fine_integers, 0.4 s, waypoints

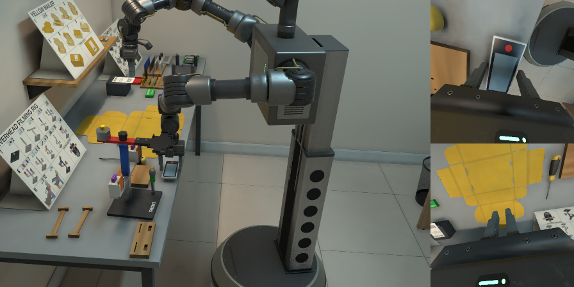R 619 -340 298, 0 0 -100, 13 99 0, 15. L 470 13 27, 0 0 -100, -99 17 0, 66. Base. Camera 519 1489 1002, -13 -85 -50, -99 13 4
61920,-34043,29791,-2028,-31343,-69,1524,46982,1255,2724,20290,-23978,31,6557,0,0,0

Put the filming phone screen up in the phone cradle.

61909,-34052,29792,-2029,-31343,-65,1524,47008,1230,2662,20296,-23977,52,2557,1,-1,-3
